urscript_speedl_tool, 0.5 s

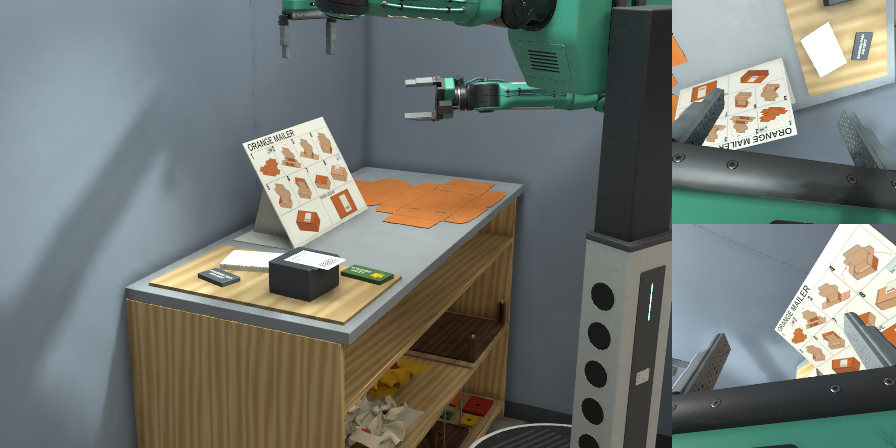R 198 392 2392, -100 5 2, 5 84 54, 110. L -65 221 2056, 0 100 0, -82 0 -57, 110. Base. Camera 730, 0 30 95, 100 0 0

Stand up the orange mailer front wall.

speedl(in_tool([-0.097, 0.286, -0.202, -1.11, 0.44, 1.12]), a=5) # right
rq_move(0) # right
speedl(in_tool([0.001, 0.000, 0.000, 0.00, 0.00, 0.00]), a=5) # left
rq_move(0) # left
set_base([0.000, 0.000, 0.000])
